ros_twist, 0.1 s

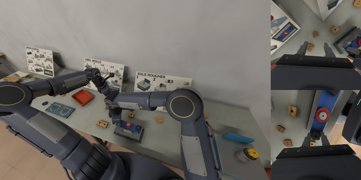R 306 219 119, 0 0 -100, -92 -38 0, 33. L 456 336 178, 24 -25 -94, -72 -70 0, 58. Base. Camera 50 27 710, 67 21 -71, 30 -95 0

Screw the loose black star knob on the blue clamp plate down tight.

right_twist: {linear: {x: 0.000, y: 0.000, z: 0.000}, angular: {x: 0.00, y: 0.00, z: 0.00}}
right_gripper: {position: 0.044}
left_twist: {linear: {x: 0.000, y: 0.000, z: 0.000}, angular: {x: 0.00, y: 0.00, z: 0.00}}
left_gripper: {position: 0.058}
cmd_vel: {linear: {x: 0.000, y: 0.000}, angular: {z: 0.00}}
